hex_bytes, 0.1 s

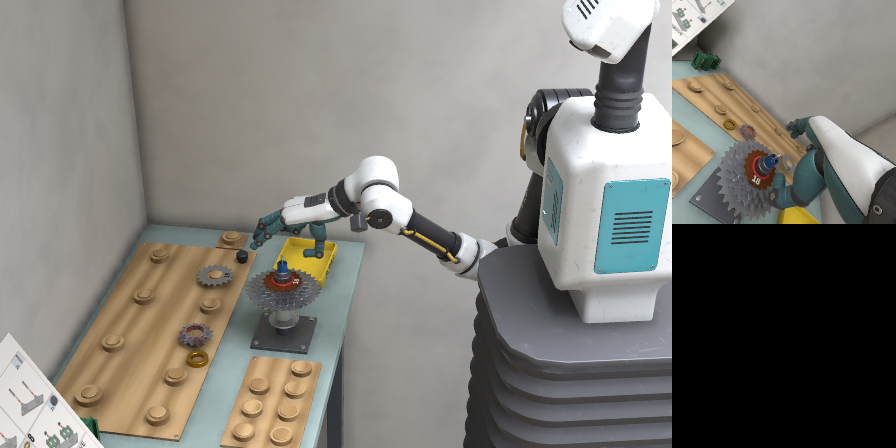R -84 1026 1583, -29 95 10, -95 -29 5, 78, tips 16 17 107, 22 113 121, 4 106 125, -10 40 66, -21 39 60. Base. Camera 1208, 0 52 85, 100 0 0

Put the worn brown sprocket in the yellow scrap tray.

8117DA8828008008002F2800800800800800800800800800800800800800800800800800800
